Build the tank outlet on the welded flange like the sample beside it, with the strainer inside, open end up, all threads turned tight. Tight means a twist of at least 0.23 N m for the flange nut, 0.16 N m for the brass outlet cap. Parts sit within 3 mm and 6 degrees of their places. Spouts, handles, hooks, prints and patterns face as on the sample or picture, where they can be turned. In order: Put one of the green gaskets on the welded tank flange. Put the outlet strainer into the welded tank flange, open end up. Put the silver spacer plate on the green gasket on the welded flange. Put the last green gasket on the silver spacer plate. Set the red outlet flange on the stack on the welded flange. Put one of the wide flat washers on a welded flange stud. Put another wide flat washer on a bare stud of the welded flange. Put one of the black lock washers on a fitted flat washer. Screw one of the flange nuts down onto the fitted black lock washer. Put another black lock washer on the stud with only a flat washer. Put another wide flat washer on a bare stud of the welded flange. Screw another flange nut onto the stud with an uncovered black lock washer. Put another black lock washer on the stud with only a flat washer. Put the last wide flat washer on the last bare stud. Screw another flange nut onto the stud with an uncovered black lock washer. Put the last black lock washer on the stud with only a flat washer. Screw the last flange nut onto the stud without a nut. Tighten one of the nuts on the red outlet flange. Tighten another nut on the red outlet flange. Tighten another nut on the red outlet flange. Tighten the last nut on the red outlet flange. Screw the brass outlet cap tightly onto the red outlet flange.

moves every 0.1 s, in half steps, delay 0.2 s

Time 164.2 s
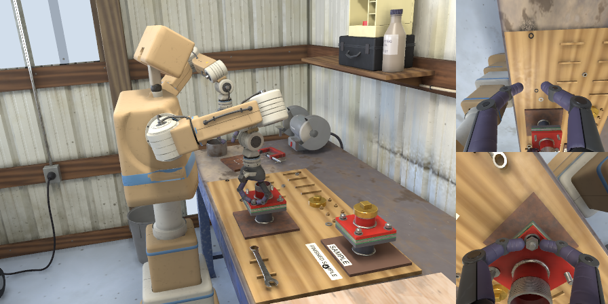C518 R515653570500600500416500555026t500478630i500521631e525559524 L493624668500600500598500521027t500522646i500479647e457539705

R551456432
R564472414500504500500
R569496407500504500500e493496414
R569520409500504500500e495514424
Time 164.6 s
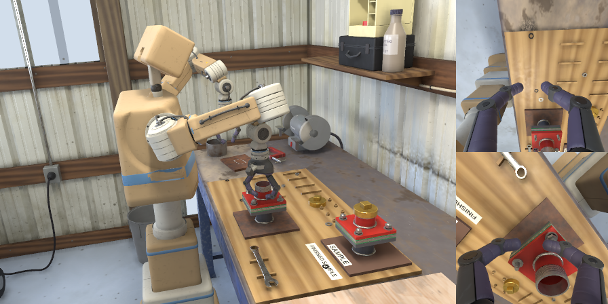C518 R524645558500600500417500556030t500476630i500523631e524554508 L493624668500600500598500521027t500522646i500479647e457539705

R568536413500504500500e497528436
R566546413e496532448
R564552414500504498500e496532456
R562550416500504498500
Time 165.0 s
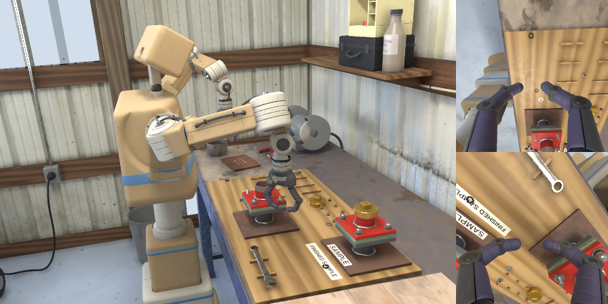C518 R540652539499600500419499558030t500476630i500523631e523558493 L493624668500600500598500521027t500522646i500479647e457539705

R564550416500504498500
R565550418500504498500
R561548422
R551542434500502498500e503542495
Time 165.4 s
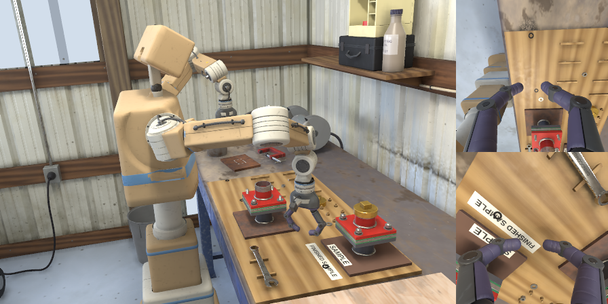C518 R554664521499600500421499561030t500476630i500523631e522566487 L493624668500600500598500521027t500522646i500479647e457539705

R541538447
R524534470500502498500
R510526488
R502514498
